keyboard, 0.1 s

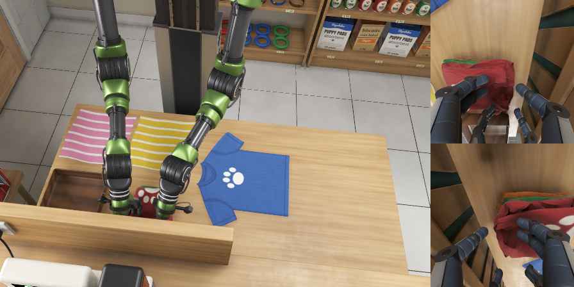R -235 1267 529, 17 98 -6, 19 3 98, 48, tips 0 -33 145, 12 32 146, -12 32 147. L -134 1246 525, -17 98 2, -19 -1 -98, 47, tips 0 32 145, 12 -31 146, -12 -32 146. Base. Camera 1356, 3 83 56, 100 -4 0

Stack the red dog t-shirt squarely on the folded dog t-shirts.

R> a1 f1 s2 k1 x1 index 0 -1 -1 middle 0 -1 -1 L> d6 r8 w5 k1
